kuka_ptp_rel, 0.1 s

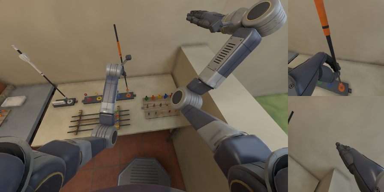R joints -10 69 31 92 6 -100 -34, 624 -211 552, 44 16 -88, 83 30 47, 28, tips 55 104 74, 27 141 100, 5 153 102, -18 145 97, -40 123 85. L joints -10 36 6 78 -16 -67 55, 671 162 268, 35 -32 -88, -74 -67 -5, 0, tips 15 -39 124, 24 -53 125, 7 -56 125, -10 -40 59, -20 -38 54. Torso joints 638. Base. Camera 108 3 789, 59 2 -81, 4 -100 0

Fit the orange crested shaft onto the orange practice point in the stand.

R: GRIP(28.4)
L: PTP_REL {A1 -0.01, A2 -0.61, A3 0.01, A4 -0.44, A5 -0.08, A6 1.00, A7 0.32}
L: GRIP(0.3)
